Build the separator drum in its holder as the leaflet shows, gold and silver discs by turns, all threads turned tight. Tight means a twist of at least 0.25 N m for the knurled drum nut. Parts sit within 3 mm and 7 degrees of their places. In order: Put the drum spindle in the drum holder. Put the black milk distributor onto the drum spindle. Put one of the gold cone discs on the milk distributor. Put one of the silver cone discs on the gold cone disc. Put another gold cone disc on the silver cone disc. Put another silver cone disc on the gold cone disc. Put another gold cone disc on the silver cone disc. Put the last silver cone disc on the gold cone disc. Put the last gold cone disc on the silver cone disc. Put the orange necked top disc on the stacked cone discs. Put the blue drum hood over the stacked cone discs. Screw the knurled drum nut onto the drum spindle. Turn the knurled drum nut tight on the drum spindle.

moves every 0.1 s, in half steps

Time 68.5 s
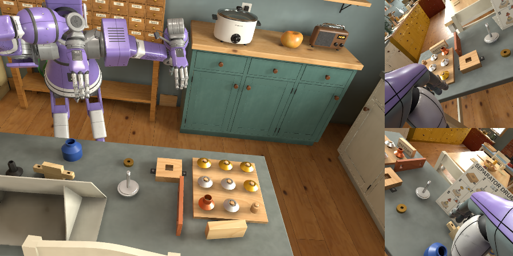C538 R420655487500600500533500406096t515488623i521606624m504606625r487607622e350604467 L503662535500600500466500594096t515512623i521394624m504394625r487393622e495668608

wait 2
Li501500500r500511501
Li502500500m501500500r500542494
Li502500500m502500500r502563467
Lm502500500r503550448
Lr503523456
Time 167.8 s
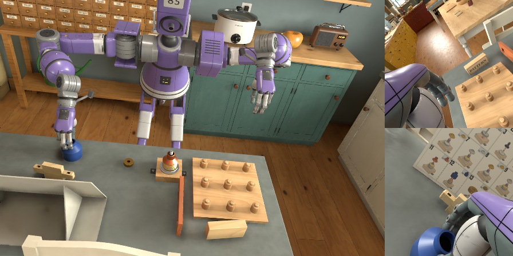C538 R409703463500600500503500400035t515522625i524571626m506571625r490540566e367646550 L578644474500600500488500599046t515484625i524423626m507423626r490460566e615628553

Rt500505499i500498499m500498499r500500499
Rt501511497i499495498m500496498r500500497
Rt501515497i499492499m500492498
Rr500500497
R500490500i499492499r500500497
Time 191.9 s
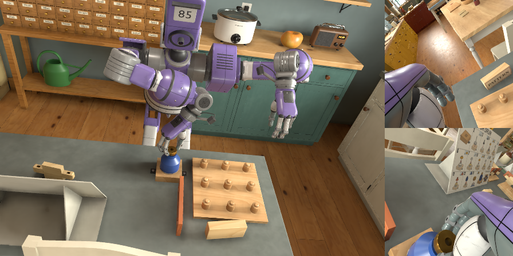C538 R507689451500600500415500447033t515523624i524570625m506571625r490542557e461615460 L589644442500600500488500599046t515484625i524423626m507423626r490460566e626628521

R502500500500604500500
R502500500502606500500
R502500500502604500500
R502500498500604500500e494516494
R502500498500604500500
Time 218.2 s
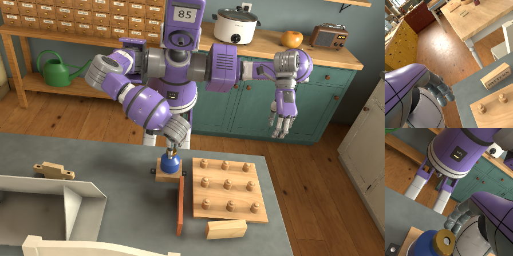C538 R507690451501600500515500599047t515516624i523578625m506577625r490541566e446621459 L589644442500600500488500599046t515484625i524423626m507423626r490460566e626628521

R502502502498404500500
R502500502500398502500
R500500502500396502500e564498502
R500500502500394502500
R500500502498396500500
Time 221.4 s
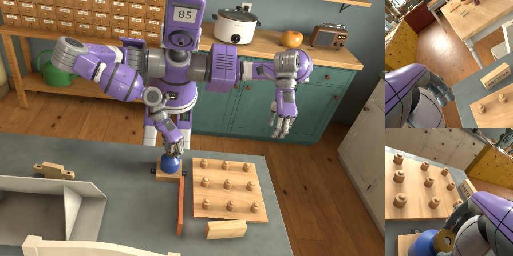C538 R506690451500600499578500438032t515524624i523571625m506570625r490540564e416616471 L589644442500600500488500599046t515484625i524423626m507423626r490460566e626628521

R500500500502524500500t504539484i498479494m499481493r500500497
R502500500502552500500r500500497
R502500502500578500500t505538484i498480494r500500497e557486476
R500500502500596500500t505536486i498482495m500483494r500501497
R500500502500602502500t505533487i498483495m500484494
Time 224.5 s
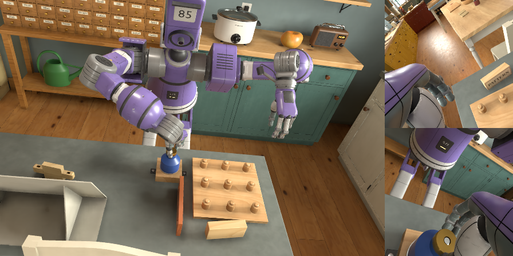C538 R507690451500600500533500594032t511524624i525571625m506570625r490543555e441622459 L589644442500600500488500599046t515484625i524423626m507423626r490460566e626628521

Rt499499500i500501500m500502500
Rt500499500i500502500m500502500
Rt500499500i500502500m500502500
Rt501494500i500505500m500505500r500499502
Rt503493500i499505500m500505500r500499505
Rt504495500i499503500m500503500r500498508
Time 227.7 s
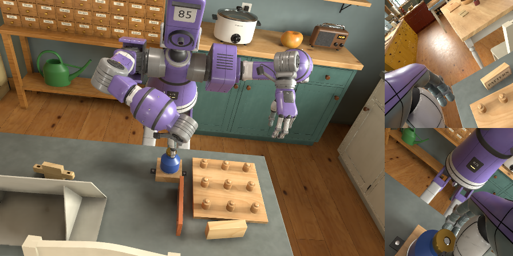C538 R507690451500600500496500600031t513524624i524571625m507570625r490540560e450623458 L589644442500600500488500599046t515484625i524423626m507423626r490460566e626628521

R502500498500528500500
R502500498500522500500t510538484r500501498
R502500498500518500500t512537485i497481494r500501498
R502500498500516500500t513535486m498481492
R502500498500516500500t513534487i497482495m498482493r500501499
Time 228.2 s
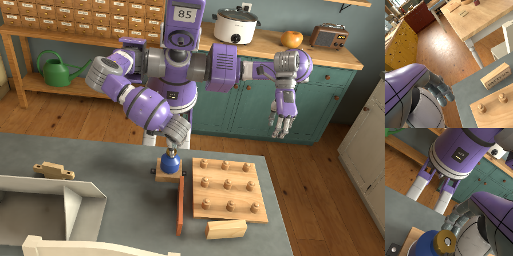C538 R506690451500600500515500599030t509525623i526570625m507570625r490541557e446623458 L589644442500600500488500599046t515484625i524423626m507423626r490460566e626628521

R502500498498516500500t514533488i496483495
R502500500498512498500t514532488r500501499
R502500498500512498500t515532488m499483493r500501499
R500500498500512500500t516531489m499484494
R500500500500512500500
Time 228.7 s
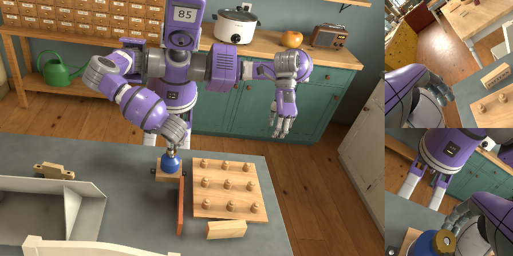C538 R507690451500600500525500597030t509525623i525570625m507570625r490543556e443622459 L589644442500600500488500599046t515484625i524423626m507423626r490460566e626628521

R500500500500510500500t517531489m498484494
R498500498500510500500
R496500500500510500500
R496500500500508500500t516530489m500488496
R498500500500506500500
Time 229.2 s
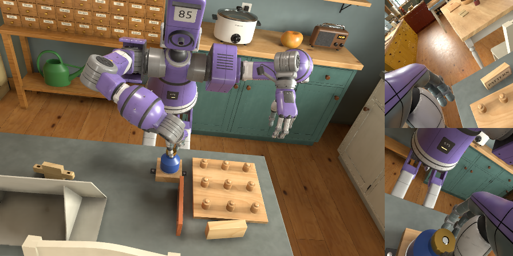C538 R507690451501600500532500595028t511525624i526570625m505567624r490543556e441622459 L589644442500600500488500599046t515484625i524423626m507423626r490460566e626628521

hold
R496500500500504502500t518529489m500490496
Ri495483495
Rt518528490
hold
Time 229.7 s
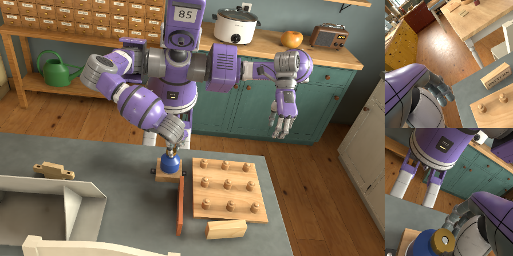C538 R507690451500600500533500594029t511525624i525571625m505567624r490543556e441622459 L589644442500600500488500599046t515484625i524423626m507423626r490460566e626628521

Rt518529489
Rt510515496i498491498m500495498
Rt499500500i501500500m500499500
Rt500499500i500501500m500501500
Rt500499500i500501500m500501500
Rt501498500i500502500m500502500
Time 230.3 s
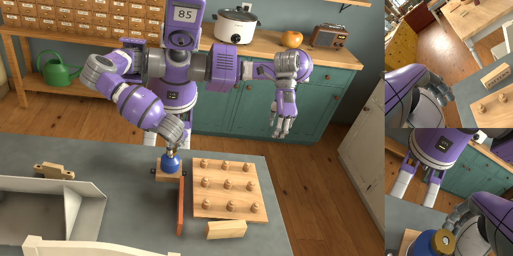C538 R507690451500600500534500594033t510523624i525573625m505569625r490543556e441622459 L589644442500600500488500599046t515484625i524423626m507423626r490460566e626628521

Rt501498500i500502500m500502500
Rt503491500i499508500m501508500r500499504
Rt503493500i499506500m501509500r500499505
Rt503496501i499502500r500499505
Ri500498500m500502500r500499505
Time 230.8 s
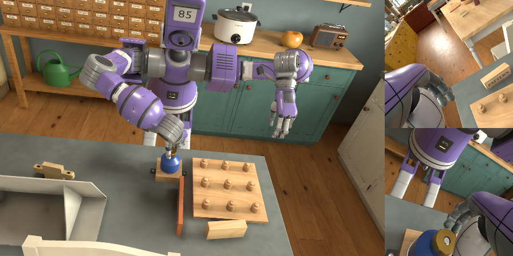C538 R507690451500600500534500594049t514515624i524579626m506579625r490542561e441622459 L589644442500600500488500599046t515484625i524423626m507423626r490460566e626628521

Rm500499500r500499505
Rr500499504
hold
hold
R500476500500498500500t500495500i500505500m500505500
R500450500500494500500t500493500i500507500m500507500
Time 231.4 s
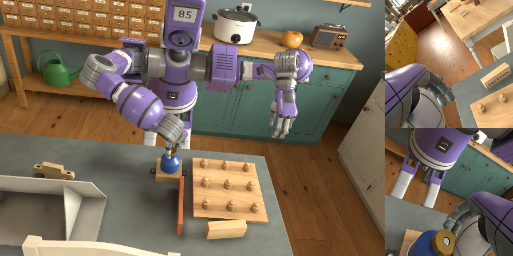C538 R507688451500600500533500594049t515515625i524578626m506579625r490540566e441621459 L589644442500600500488500599046t515484625i524423626m507423626r490460566e626628521

R500426500500482500500
R500416500500470500500e524462511
R500412500500466500500e532460511
R500414500500466500500
R500432502500472500500
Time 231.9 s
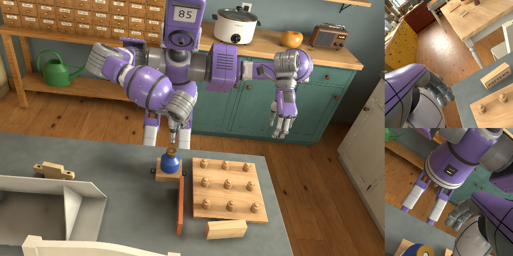C538 R507666451501600500509500600060t514509625i524584626m506584625r490540566e446612462 L589644442500600500488500599046t515484625i524423626m507423626r490460566e626628521

R500456500500480502500
R500478500
R502494500500498500500
hold
hold
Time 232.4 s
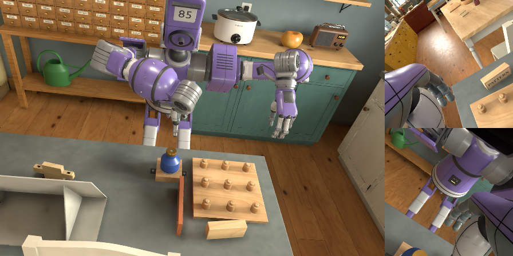C538 R507660451500600500500500600061t514509625i524584626m506584625r490540566e449610463 L589644442500600500488500599046t515484625i524423626m507423626r490460566e626628521

hold
hold
hold
hold
hold
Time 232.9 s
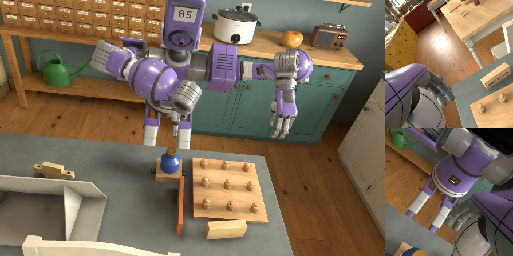C538 R507660451500600500500500600061t514509625i524584626m506584625r490540566e449610463 L589644442500600500488500599046t515484625i524423626m507423626r490460566e626628521

done
